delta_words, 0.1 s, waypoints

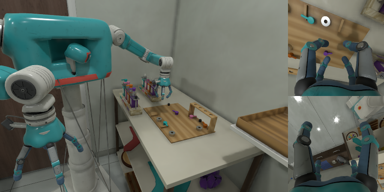R -228 328 308, 0 100 0, 75 0 66, 126, tips 0 -73 123, 72 0 123, 0 72 123, -72 0 123. L 134 390 915, -1 100 -1, -100 -1 8, 47, tips 0 31 123, 31 0 123, 0 -30 123, -31 0 123. Base. Camera 542, 2 40 92, 100 -4 0

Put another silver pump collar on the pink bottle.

R right 0t500500500i500500500m500500500r500500500 L left 11 down 44 near 41 cw 1 close 1i500500500m500500499r500500500 B500500500
